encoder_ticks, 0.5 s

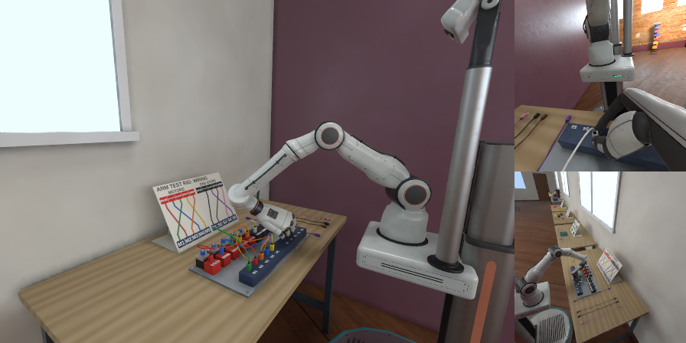R joints -26 50 82 -148 -125 90, 486 86 78, -2 -68 -73, -100 4 0, 0, tips 18 53 177, 24 80 179, 9 64 89, -15 61 79, -31 59 72. Torso joints 520. Base. Camera 69 1027 533, 52 -83 -19, -85 -53 2
1758,2622,2982,364,626,3077,0,18,53,177,24,80,179,9,64,89,-15,61,79,-31,59,72,520,0,0,2048

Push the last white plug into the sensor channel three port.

1759,2622,2982,363,627,3075,0,24,79,167,28,53,168,9,64,89,-15,61,78,-30,59,72,520,0,0,2048
